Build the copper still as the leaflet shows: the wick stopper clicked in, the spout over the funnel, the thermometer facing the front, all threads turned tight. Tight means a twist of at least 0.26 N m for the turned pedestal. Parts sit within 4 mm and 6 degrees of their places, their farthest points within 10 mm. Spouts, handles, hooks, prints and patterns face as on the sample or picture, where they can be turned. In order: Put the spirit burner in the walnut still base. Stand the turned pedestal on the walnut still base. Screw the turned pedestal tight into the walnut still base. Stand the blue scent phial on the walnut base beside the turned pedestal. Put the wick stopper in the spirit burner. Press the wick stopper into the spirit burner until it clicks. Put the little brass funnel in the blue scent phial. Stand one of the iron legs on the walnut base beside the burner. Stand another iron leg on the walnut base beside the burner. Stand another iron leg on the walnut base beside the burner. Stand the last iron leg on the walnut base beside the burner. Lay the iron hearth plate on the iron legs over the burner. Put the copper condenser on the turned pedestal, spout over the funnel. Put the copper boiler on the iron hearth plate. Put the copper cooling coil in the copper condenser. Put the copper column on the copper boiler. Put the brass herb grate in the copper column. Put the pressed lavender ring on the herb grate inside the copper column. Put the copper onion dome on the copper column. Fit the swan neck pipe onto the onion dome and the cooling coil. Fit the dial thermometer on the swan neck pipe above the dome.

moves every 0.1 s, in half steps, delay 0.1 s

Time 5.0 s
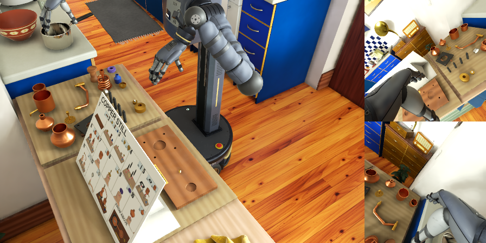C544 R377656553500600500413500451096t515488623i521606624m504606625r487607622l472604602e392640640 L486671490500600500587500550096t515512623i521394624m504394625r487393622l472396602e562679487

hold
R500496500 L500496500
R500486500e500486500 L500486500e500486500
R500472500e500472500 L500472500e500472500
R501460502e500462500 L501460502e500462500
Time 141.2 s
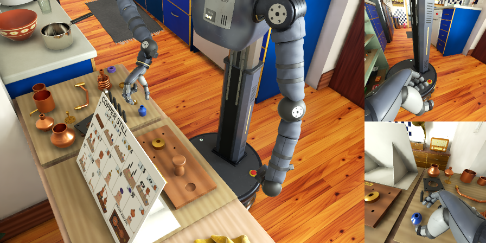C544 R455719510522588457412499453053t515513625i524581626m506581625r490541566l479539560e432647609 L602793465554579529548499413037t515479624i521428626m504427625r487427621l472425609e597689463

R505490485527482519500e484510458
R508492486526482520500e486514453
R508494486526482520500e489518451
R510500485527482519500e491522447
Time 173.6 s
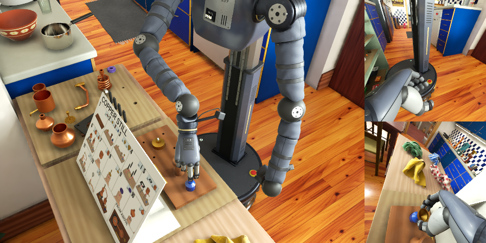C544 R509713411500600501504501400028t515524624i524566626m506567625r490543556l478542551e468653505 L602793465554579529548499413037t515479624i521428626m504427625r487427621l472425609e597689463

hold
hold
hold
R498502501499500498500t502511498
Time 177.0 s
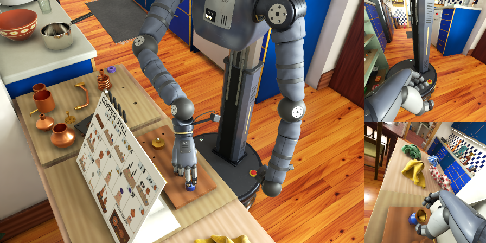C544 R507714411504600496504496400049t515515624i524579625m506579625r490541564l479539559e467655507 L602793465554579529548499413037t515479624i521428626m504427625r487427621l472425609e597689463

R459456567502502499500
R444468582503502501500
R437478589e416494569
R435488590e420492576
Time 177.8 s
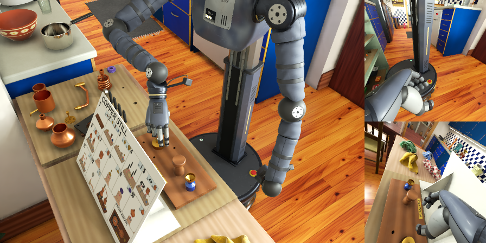C544 R483704445502600497502497400049t515514624i524579625m506579625r490541565l479539559e435652534 L602793465554579529548499413037t515479624i521428626m504427625r487427621l472425609e597689463

R430508586503500501500
R429510584
R429514584503502501500
R429514584504502502500
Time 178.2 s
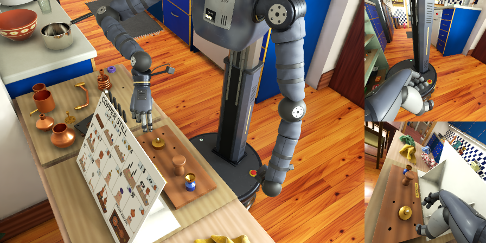C544 R468706464502600498501498400049t515514624i524579625m506579625r490541565l479539559e425650555 L602793465554579529548499413037t515479624i521428626m504427625r487427621l472425609e597689463

R428516583e481468593
R429518580e486464593
R432518573
R439518565503502501500
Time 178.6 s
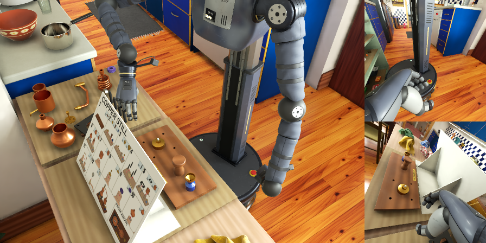C544 R452709482501600499501499400049t515514624i524579625m506579625r490541565l479539559e421643576 L602793465554579529548499413037t515479624i521428626m504427625r487427621l472425609e597689463

R447516555
R456516543
R470512527
R487504513
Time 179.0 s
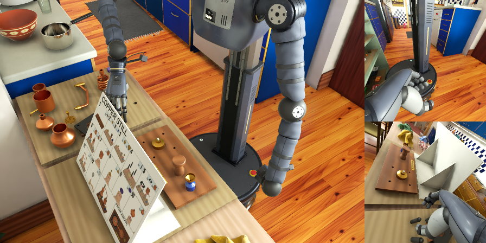C544 R441713493500600501500501400049t515514624i524579625m506579625r490541565l479539559e421639589 L602793465554579529548499413037t515479624i521428626m504427625r487427621l472425609e597689463

hold
hold
hold
R498516501t500509500i500491500m500492500
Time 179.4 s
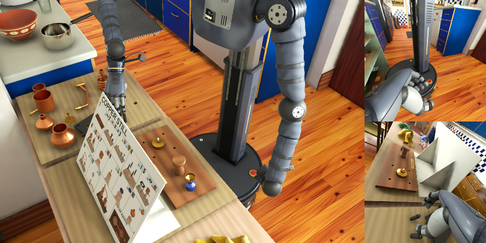C544 R440713494500600501500501400049t515514624i524579625m506579625r490541565l479539559e421638591 L602793465554579529548499413037t515479624i521428626m504427625r487427621l472425609e597689463

R497532502498500501500t500503500i500499500m500499500
R498538501t500507499i499497499m500497499r500500499l500500499
R500536500t500504500i500494500m500495500r500499501l500500501
R500530500i500495500m500496500l500500501
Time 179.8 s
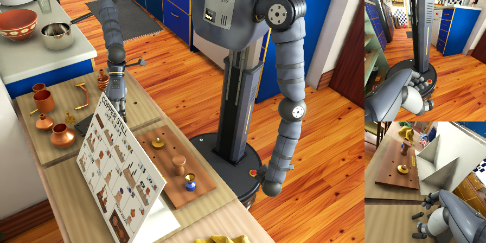C544 R440719494500600500500500400039t515521624i524575625m506575625r490541565l479539559e422640590 L602793465554579529548499413037t515479624i521428626m504427625r487427621l472425609e597689463

R500522500t500503500i500496500m500496500r500500501
R500512500t500501500m500499500
Rt500505499i500497500m500498500r500500499l500500499
R502500499t499500500i499500500m500501500r499500500
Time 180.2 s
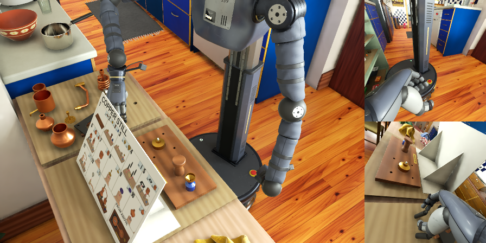C544 R440723494500600500500500400030t515525624i524569625m506570625r490540566l479539560e423643589 L602793465554579529548499413037t515479624i521428626m504427625r487427621l472425609e597689463

Rt500504500i500498500m500498500r500500499
R500500500t500502500i500496500m500496500r500500501
Rt500504500
Rt500503500i500495500m500496500
Rt500503500i500495500m500496500
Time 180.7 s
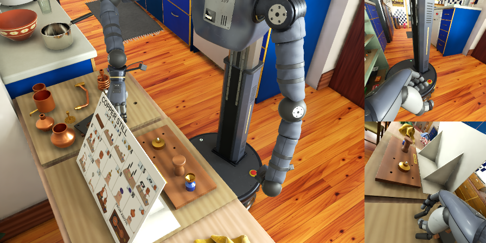C544 R440724494500600500500500400023t515528624i524565625m506567625r490540566l478539559e423643589 L602793465554579529548499413037t515479624i521428626m504427625r487427621l472425609e597689463

Rt500503500i500495500m500496500
Rt500503500i500495500m500496500
Rt500503500i500495500m500496500
Rt500503500i500495500m500496500
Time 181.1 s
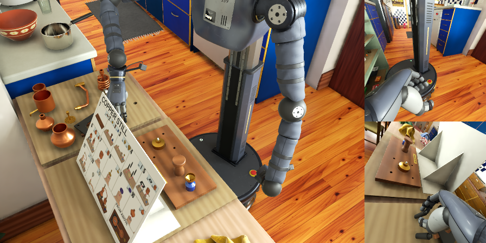C544 R440724494500600500500500400014t515532624i524559625m506562625r490540566l478539559e423643589 L602793465554579529548499413037t515479624i521428626m504427625r487427621l472425609e597689463

Rt500504500i500495500m500496500
Rt500499500i500500499m500496500
Ri500500499m500496500
Rm500495500
